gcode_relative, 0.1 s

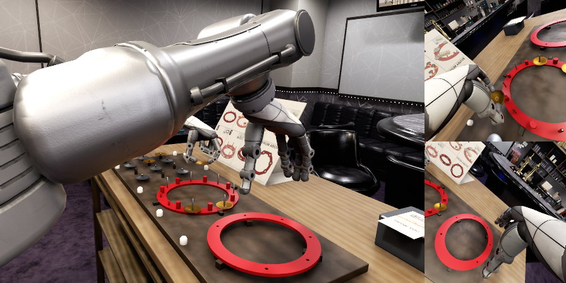R 602 -385 191, 0 0 -100, 98 17 0, 104, tips 9 -10 133, 25 112 135, 7 113 135, -11 113 131. L 680 50 81, -7 -12 -99, -86 51 0, 18, tips 16 -27 122, 17 -74 124, 7 -48 68, -11 -46 60. Camera 283 -794 376, 44 87 -24, 89 -45 3

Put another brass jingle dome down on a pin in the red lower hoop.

T2 G91 G1 X5.5 Y-22.0 Z-0.3 A0.0 B0.0 C0.0 S2.7
